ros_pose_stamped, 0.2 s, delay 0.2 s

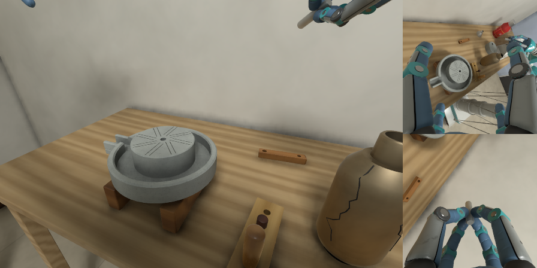R 513 40 375, 62 64 -46, 63 -5 78, 7, tips 0 -12 123, 11 0 123, 0 9 123, -10 0 123. L 411 492 455, 44 -69 -58, 36 -45 82, 126, tips 0 73 123, 73 0 123, 0 -73 123, -73 0 123. Base. Head 28 28. Camera 157 42 344, 78 41 -47, 47 -88 0
right_pose: {position: {x: 0.5130, y: 0.0401, z: 0.3754}, orientation: {x: 0.510, y: 0.685, z: 0.516, w: 0.067}}
right_gripper: {position: 0.0071}
right_thumb: {thumb_x: 0.0000, thumb_y: -0.0116, thumb_z: 0.1226}
right_index: {index_x: 0.0110, index_y: 0.0000, index_z: 0.1231}
right_middle: {middle_x: 0.0000, middle_y: 0.0090, middle_z: 0.1231}
right_ring: {ring_x: -0.0095, ring_y: 0.0000, ring_z: 0.1227}
left_pose: {position: {x: 0.4111, y: 0.4916, z: 0.4553}, orientation: {x: 0.845, y: 0.274, z: 0.118, w: 0.444}}
left_gripper: {position: 0.1261}
left_thumb: {thumb_x: 0.0000, thumb_y: 0.0730, thumb_z: 0.1233}
left_index: {index_x: 0.0731, index_y: 0.0000, index_z: 0.1226}
left_middle: {middle_x: 0.0000, middle_y: -0.0725, middle_z: 0.1234}
left_ring: {ring_x: -0.0729, ring_y: 0.0000, ring_z: 0.1228}
base: {forward: 0.0000, left: 0.0000, turn_left: 0.000}
head: {pan: 0.487, tilt: 0.487}

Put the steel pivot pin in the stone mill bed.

right_pose: {position: {x: 0.5120, y: 0.0424, z: 0.3753}, orientation: {x: 0.510, y: 0.686, z: 0.516, w: 0.067}}
right_gripper: {position: 0.0000}
right_thumb: {thumb_x: 0.0000, thumb_y: -0.0029, thumb_z: 0.1179}
right_index: {index_x: -0.0020, index_y: -0.0030, index_z: 0.1161}
right_middle: {middle_x: 0.0010, middle_y: -0.0002, middle_z: 0.1185}
right_ring: {ring_x: 0.0004, ring_y: -0.0030, ring_z: 0.1176}
left_pose: {position: {x: 0.4094, y: 0.4935, z: 0.4552}, orientation: {x: 0.845, y: 0.274, z: 0.118, w: 0.445}}
left_thumb: {thumb_x: 0.0000, thumb_y: 0.0726, thumb_z: 0.1234}
left_index: {index_x: 0.0736, index_y: 0.0000, index_z: 0.1226}
left_middle: {middle_x: 0.0000, middle_y: -0.0727, middle_z: 0.1236}
left_ring: {ring_x: -0.0730, ring_y: 0.0000, ring_z: 0.1223}
base: {forward: 0.0255, left: -0.0044, turn_left: 0.190}
head: {pan: 0.485, tilt: 0.487}
